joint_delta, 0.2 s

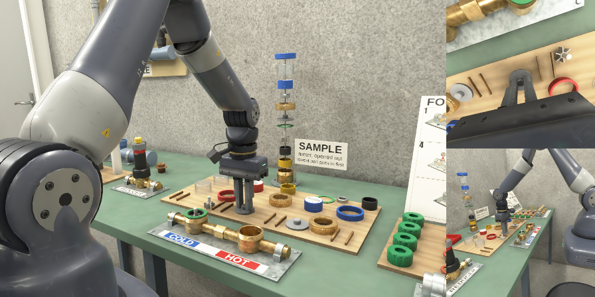R joints -3 46 86 0 49 3, 530 21 27, -1 -1 -100, 1 100 -1, 16. Torso joints 466. Base. Camera -89 -372 340, 79 57 -23, 58 -81 -4

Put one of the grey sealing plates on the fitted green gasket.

R501501499500500499496
